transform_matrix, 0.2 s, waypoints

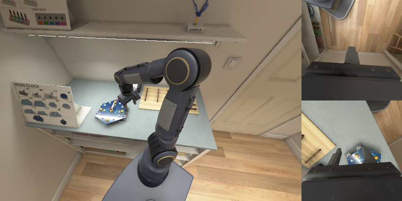R 356 -310 181, 0 0 -100, 6 100 0, 60. L 171 380 252, 1 0 -100, -48 88 0, 0. Base. Head -54 49. Camera 17 -63 686, 39 -53 -75, -81 -59 0
right matrix: -0.998 0.062 0.004 0.356 0.062 0.998 0.000 -0.310 -0.004 0.001 -1.000 0.181; gripper: 0.060
left matrix: -0.877 -0.480 0.007 0.171 -0.480 0.877 -0.001 0.380 -0.006 -0.005 -1.000 0.252; gripper: 0.000
base: 0.000 0.000 0.000
head: -0.937 0.847

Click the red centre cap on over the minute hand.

done
